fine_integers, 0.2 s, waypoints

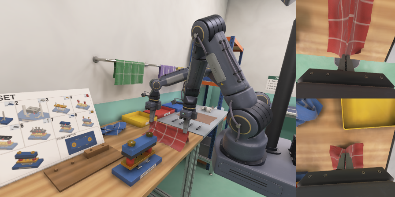R 552 77 83, 0 0 -100, 3 -100 0, 2. L 330 72 85, 0 0 -100, 2 -100 0, 2. Base. Camera 45 832 406, 58 -79 -20, -79 -60 9
55221,7683,8311,-31406,-403,-10,232,33008,7156,8482,-31383,-390,16,222,0,0,0

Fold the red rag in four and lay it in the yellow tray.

55185,8494,10996,-31419,-418,17,122,32931,7871,11166,-31375,-386,61,81,-1,-7,0
